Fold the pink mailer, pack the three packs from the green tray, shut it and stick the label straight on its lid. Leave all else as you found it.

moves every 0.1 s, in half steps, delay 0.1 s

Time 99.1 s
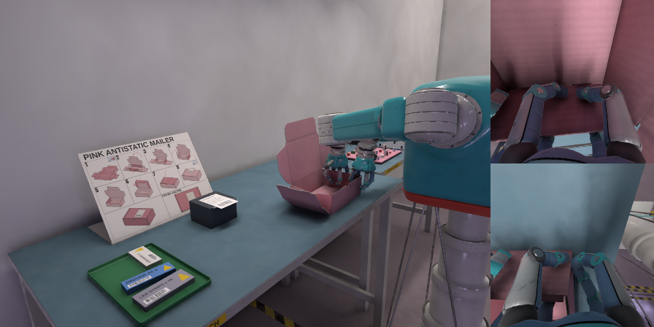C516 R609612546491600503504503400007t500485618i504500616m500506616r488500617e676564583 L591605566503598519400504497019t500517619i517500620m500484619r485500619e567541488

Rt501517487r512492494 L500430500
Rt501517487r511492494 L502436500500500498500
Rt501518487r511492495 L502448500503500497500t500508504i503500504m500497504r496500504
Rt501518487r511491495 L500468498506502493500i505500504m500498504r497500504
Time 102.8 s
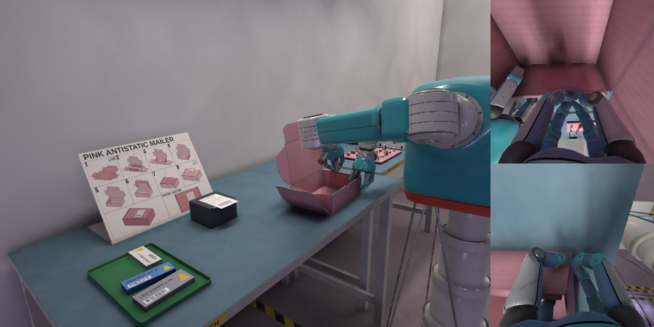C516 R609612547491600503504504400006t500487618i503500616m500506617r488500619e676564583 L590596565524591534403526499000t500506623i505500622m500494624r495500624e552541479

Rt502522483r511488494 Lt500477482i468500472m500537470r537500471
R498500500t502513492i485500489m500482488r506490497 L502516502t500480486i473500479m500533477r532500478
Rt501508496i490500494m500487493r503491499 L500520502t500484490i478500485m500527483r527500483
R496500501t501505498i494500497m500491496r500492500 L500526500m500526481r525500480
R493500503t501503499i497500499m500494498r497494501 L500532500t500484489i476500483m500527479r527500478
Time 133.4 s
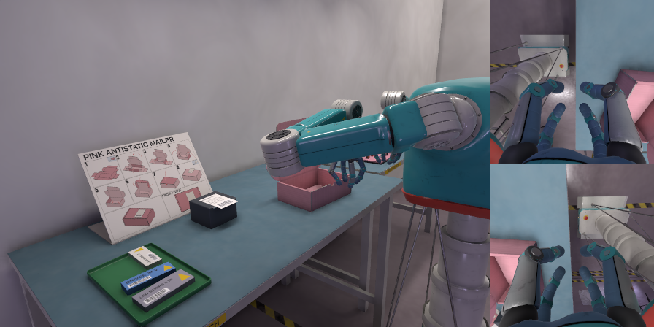C516 R629582537493600494500494400036t500476623i525500623m500524623r475500623e683546592 L577581486505600505400505500036t500525623i525500623m500476623r475500623e524544435

hold
hold
hold
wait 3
B502500496
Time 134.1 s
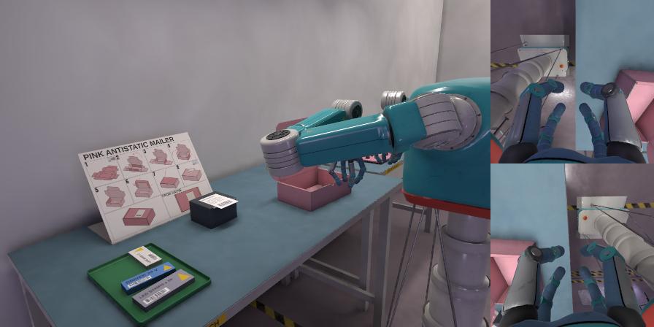C516 R629583537493600493500493400036t500476623i525500623m500524623r475500623e682546592 L577582486505600505400505500036t500525623i525500623m500476623r475500623e524544435

R500496500 B506500485
B512500467
R502498500 L502498502 B518499451
B523497441
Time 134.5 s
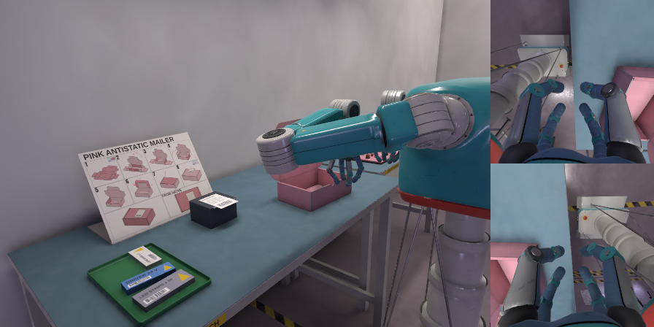C516 R631582541493600494494493400036t500476623i525500623m500524623r475500623e690546592 L576581493506600505400505506036t500525623i525500623m500476623r475500623e518545449

B526496436
B527494440
B526492452
B522490466
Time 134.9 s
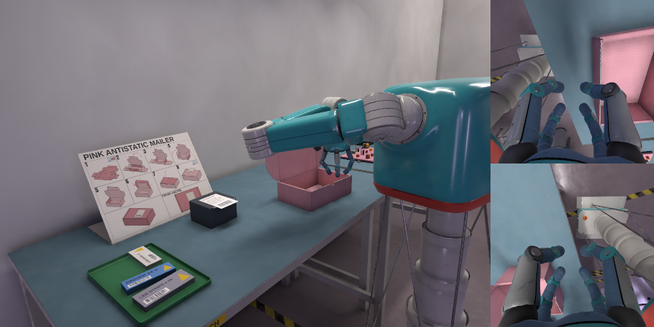C516 R642582552492600495471493404036t500476623i525500623m500524623r475500623e710546588 L577581518507600503404505529036t500525623i525500623m500476623r475500623e510545489

B517489479
B512487494
L501496494 B506486506
hold
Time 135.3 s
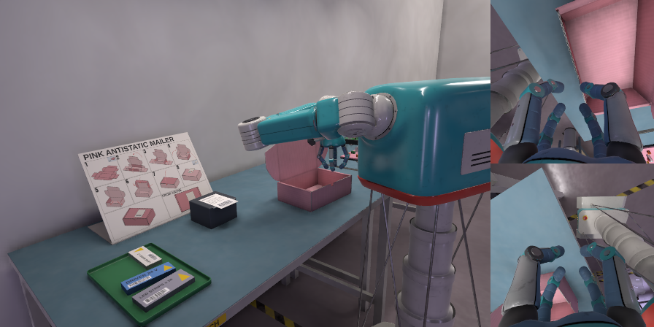C516 R644583557491600496464493407036t500476623i525500623m500524623r475500623e713546589 L577582529507600502407506536036t500525623i525500623m500476623r475500623e509544500

R501496496
hold
hold
L498498500
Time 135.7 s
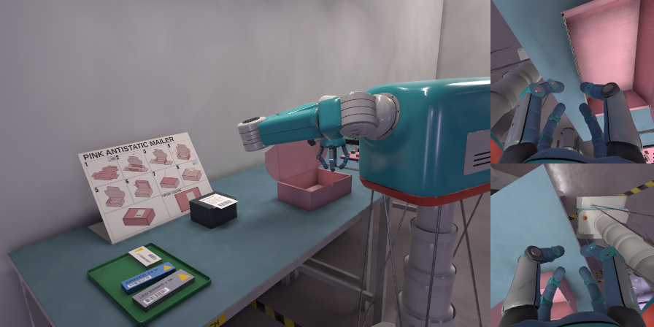C516 R644582557491600496465493407036t500476623i525500623m500524623r475500623e713546589 L577581528507600503407505535036t500525623i525500623m500476623r475500623e509544499

hold
hold
R500498498
hold
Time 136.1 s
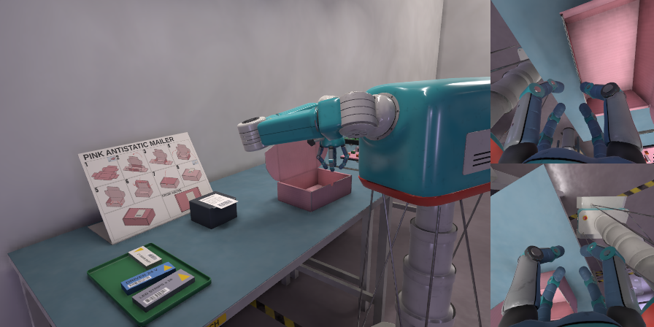C516 R644582557491600496464493407036t500476623i525500623m500524623r475500623e713546588 L577582528507600503407505536036t500525623i525500623m500476623r475500623e509544499

L493498496t500504500i504500500m500496500r496500500 B500500500
L455506492499498504500t500512500i512500500m500487500r487500500
L411512485499496506500t500520500i520500500m500479500r480500500
L378514475496494507500t500525500i525500500m500474500r474500500
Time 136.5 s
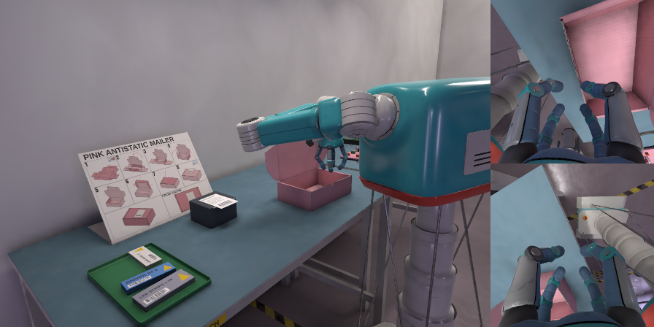C516 R645582556491600496464493407036t500476623i525500623m500524623r475500623e713546588 L571583526505600502406504535050t500532624i531500623m500469623r469500623e503543489

R498498502 L370512465496494507500t500522500i523500500m500477500r477500500
L382506449499492506500
L393500437500490502500t500506499
L395498430500488502500
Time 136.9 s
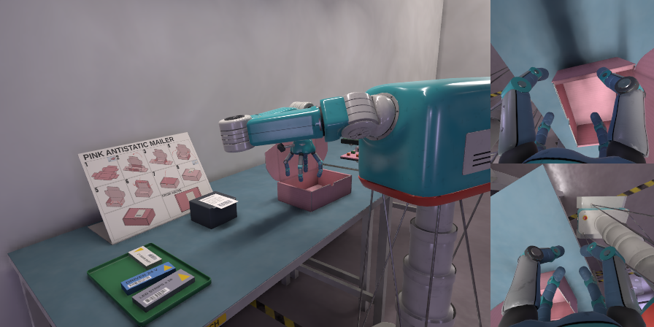C516 R644582557491600496464493407036t500476623i525500623m500524623r475500623e713546588 L544585518501600501404500530099t500556624i555500624m500445624r444500623e494534460

L398496422500488502500
L404496415500488500500
L406496408500488500500
L410496398500490502500
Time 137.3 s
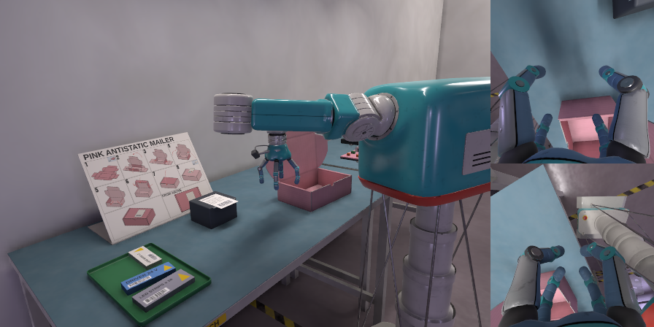C516 R644582557491600496464493407036t500476623i525500623m500524623r475500623e713546588 L519585499501600500402501520101t500557623i557500623m500443623r443500623e500510432

L412498390502490502500e584362437
L415498385502488500500
L418498381502488500500
L418500378500490502500
